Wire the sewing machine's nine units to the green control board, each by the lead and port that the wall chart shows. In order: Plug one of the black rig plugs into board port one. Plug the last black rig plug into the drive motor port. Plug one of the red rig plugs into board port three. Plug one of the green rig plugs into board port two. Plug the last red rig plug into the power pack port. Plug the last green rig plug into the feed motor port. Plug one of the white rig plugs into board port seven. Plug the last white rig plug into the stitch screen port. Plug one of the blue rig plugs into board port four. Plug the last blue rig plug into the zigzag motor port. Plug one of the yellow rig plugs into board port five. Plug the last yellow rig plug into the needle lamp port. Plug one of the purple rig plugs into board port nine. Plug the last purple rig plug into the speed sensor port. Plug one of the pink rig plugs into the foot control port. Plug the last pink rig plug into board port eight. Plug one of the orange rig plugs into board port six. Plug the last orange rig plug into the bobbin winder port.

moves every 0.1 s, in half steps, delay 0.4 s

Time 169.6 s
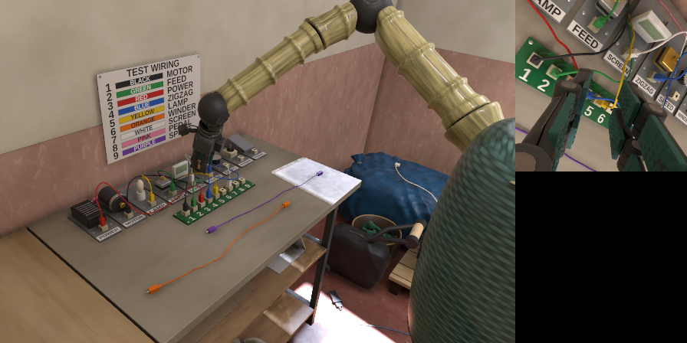C530 R466650524483590540531466589028e572535531

R595498557508484471500e547486520
R595500557508484469500e545490518
R593504557505484467500e539496517
R591510556503484465505e534498515
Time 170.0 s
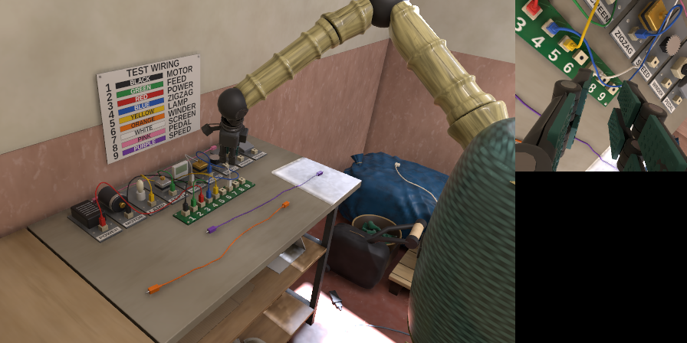C530 R486649536497589545513456589028e583531537

R589512554503486463500e529502516
R586514552501486464504e522504513
R582518551499486464500e518506514
R577518548499486464504e514508512
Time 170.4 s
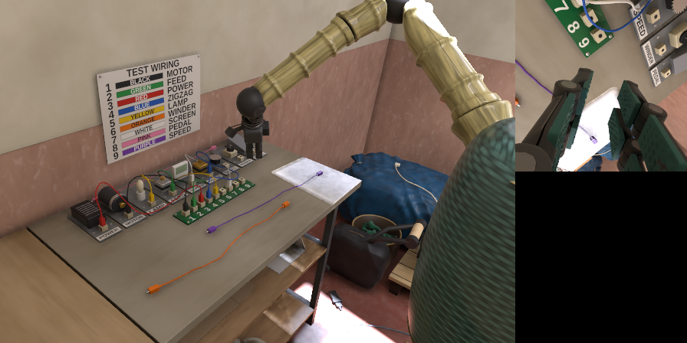C530 R506649549511586549491451587029e594529542

R577520546499484464500e510510511
R579520547499484462503e509510509
R579520547499486464500e505510509
R577520548499486464503e503510510
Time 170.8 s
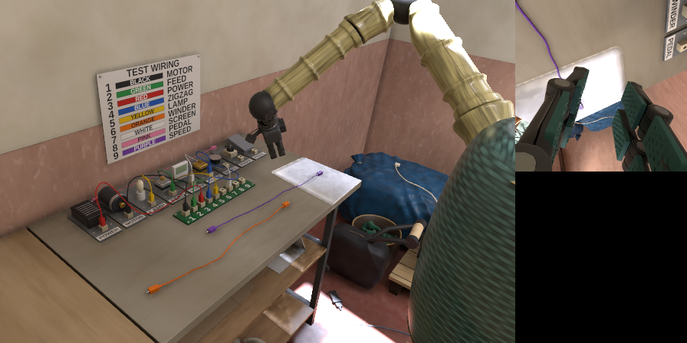C530 R522652559525582551472455585036e600530545

R577520548499486464500e501510508
R577520546499486464503e501510506
R575518546497486464500e499510506
R575520548497486464503e495512507
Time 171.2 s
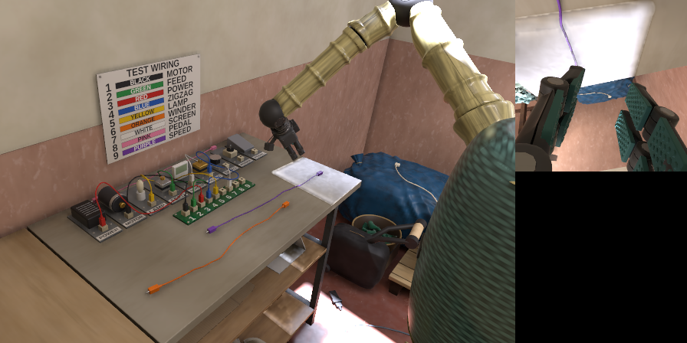C530 R541657571541573555450468580046e603531548

R577526548499486464500e491518507
R566538539500488470500e483526508
R546552528499490478500e473536512
R527550516500494486500e473536512
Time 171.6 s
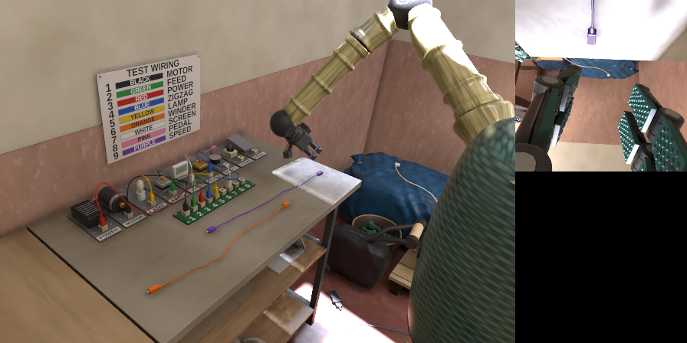C530 R557661581553561559435485575052e604533549

R511536507
R502520500500500500503
R500506498500500500503
R500500498500500500503
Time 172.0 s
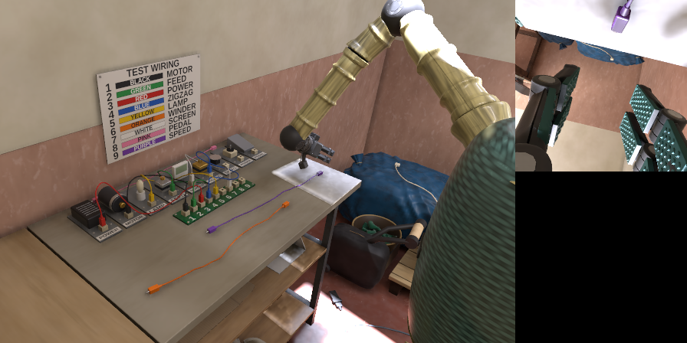C530 R569670589559551563428499569053e601539552

hold
hold
hold
hold
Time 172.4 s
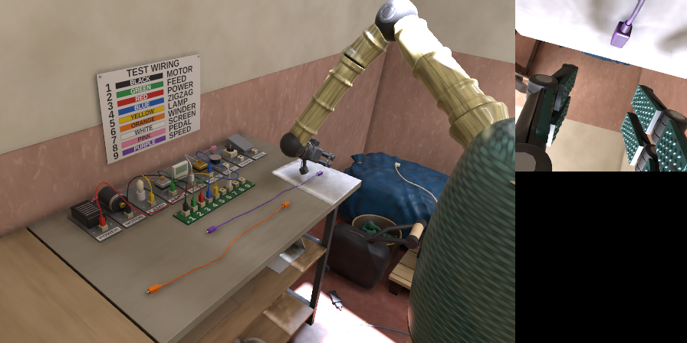C530 R570674590560550563428500569056e598543553

R500508498500500500468
R498518498
R498528498
R498534498e483526506
R498534498e485528508
R500530500e489524508
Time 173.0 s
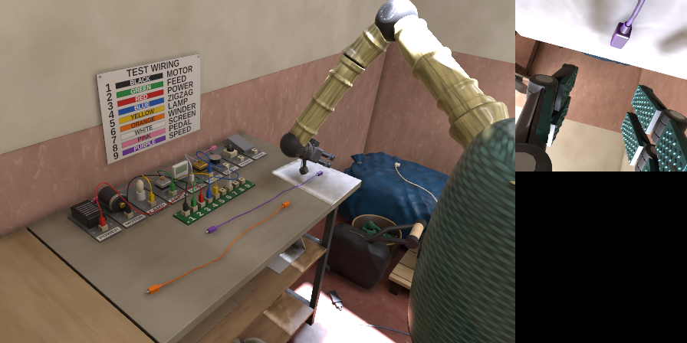C530 R570675590560550563428500569052e597543553

R500520500e492516503
R500512498e496510503
hold
hold
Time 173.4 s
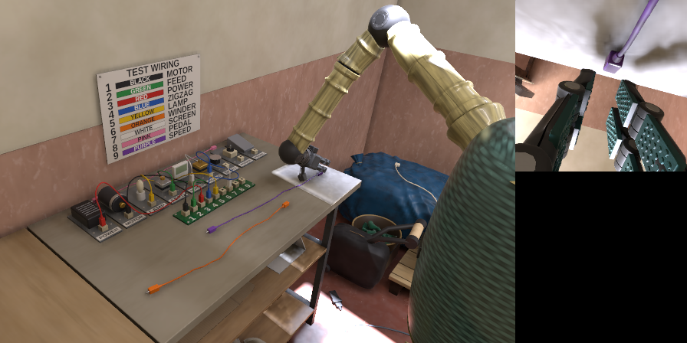C530 R570682590560550563428500569024e593548554

R502498500500500500476
hold
R500500498
hold
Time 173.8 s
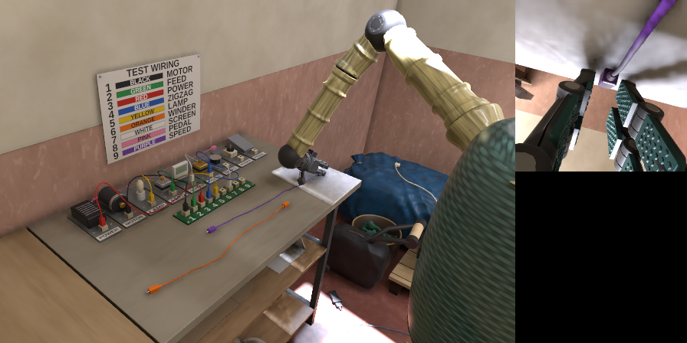C530 R569685590560550563428500569024e592551554

hold
hold
R498478498500500502500
R493458497501502506500
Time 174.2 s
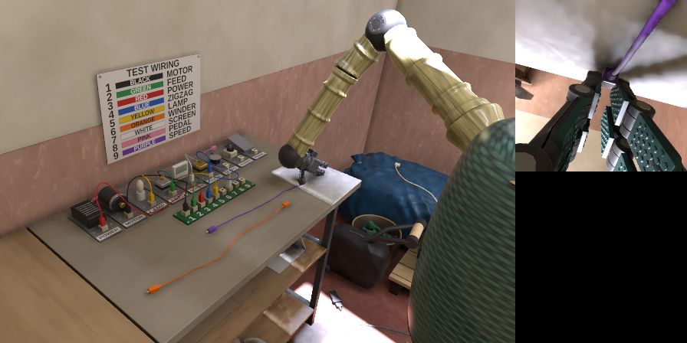C530 R570685590560550563428500569012e592551554

R482446490500510514500e542462500
R473448484499518524500
R467454484498520529500
R466460485498520529500
